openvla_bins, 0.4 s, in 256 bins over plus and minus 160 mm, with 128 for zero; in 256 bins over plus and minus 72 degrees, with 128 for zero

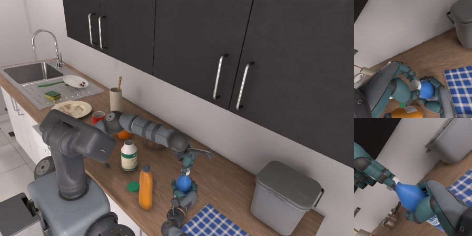R 19 260 1008, -30 -49 82, 95 -8 30, 41, tips 15 15 124, 21 71 125, 4 72 125, -12 73 122, -27 76 109. L 35 198 946, -10 86 50, -34 44 -83, 25, tips 16 -24 124, 25 -63 125, 7 -65 126, -10 -43 56, -22 -42 51. Camera 872, 9 -86 -51

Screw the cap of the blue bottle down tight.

128 128 128 128 128 128 98 128 128 128 128 129 128 128 123 128 128 123 128 128 128 128 128 128 128 128 128 128 27 128 128 128 128 128 128 128 128 128 128 128 128 128 128 128
